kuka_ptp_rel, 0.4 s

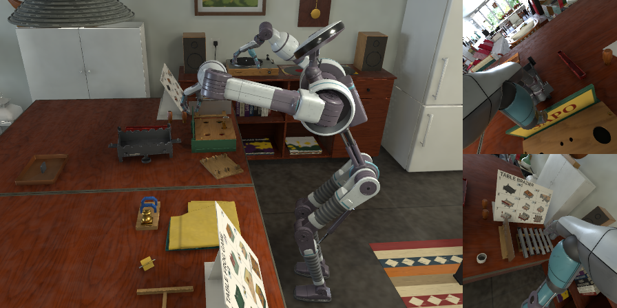R joints 14 76 50 120 69 -98 37, 528 -598 411, 0 1 -100, 91 -40 0, 119, tips 22 -30 142, 30 146 143, 6 147 144. L joints 131 10 -102 95 63 -86 102, 765 -152 270, 4 0 -100, -96 -26 -4, 22, tips 21 -36 153, 33 -79 155, 9 -79 155. Torso joints 419. Base. Camera 221 1829 1069, 14 -87 -47, -99 -17 1

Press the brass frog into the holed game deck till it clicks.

R: PTP_REL {A1 0.03, A2 -0.01, A3 0.07, A4 0.09, A5 0.02, A6 -0.09, A7 0.04}
L: PTP_REL {A1 0.38, A2 0.89, A3 0.30, A4 0.65, A5 0.22, A6 -0.16, A7 -0.40}
L: GRIP(28.1)
L: SET_thumb({thumb_x 0.0, thumb_y 4.1, thumb_z 1.0})
L: SET_index({index_x 0.0, index_y -3.9, index_z 0.0})
L: SET_middle({middle_x 0.0, middle_y -4.7, middle_z 0.1})
